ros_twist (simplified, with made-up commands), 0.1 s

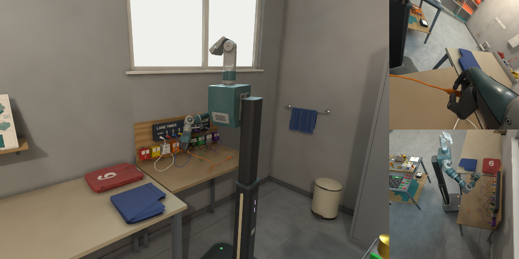R 396 -42 970, 4 3 -100, -44 90 1, 3, tips 18 33 107, 19 58 109, 6 45 64, -10 42 57, -22 42 52. Base. Camera -601 1145 1556, 59 -76 -26, -79 -61 0

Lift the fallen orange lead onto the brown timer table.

twist: {linear: {x: 0.054, y: 0.139, z: -0.179}, angular: {x: -0.05, y: 0.12, z: 0.18}}
gripper: {position: 0.000}
thumb: {thumb_x: 0.000, thumb_y: 0.000, thumb_z: 0.000}
index: {index_x: 0.000, index_y: 0.000, index_z: 0.000}
middle: {middle_x: 0.000, middle_y: 0.000, middle_z: 0.000}
ring: {ring_x: 0.000, ring_y: 0.000, ring_z: 0.000}
little: {little_x: 0.000, little_y: 0.000, little_z: 0.000}
cmd_vel: {linear: {x: 0.000, y: 0.000}, angular: {z: 0.00}}
